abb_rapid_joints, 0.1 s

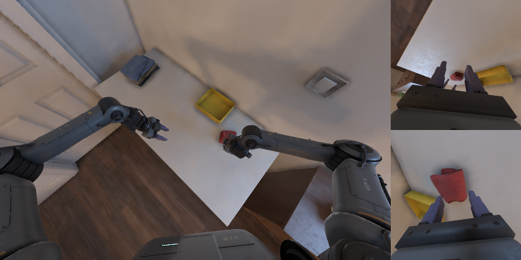R joints 54 50 -89 116 -61 -55 81, 413 -213 85, 41 -6 -91, -79 47 -39, 60. L joints 71 46 -89 97 -60 9 38, 460 139 165, -9 -49 -87, 98 -18 0, 45. Torso joints 549. Base. Head -5 69. Camera 216 -4 826, 36 -3 -93, -9 -100 0
T_ROB_R: MoveAbsJ [53.9,49.6,-88.9,116.1,-61.1,-54.6,80.9], vmax, fine, tool0;
T_ROB_R: g_MoveTo 60.5;
T_ROB_L: MoveAbsJ [71.1,46.5,-89.1,97.3,-60.3,9.1,38.2], vmax, fine, tool0;
T_ROB_L: g_MoveTo 44.9;
Set_torso [549.1];
Set_base [0.0,0.0,0.0];
Set_head [-5.1,68.8];

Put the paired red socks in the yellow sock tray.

T_ROB_R: MoveAbsJ [52.6,49.0,-91.3,113.2,-53.7,-56.3,74.9], vmax, fine, tool0;
T_ROB_L: MoveAbsJ [71.1,46.5,-89.0,97.3,-60.3,9.2,38.2], vmax, fine, tool0;
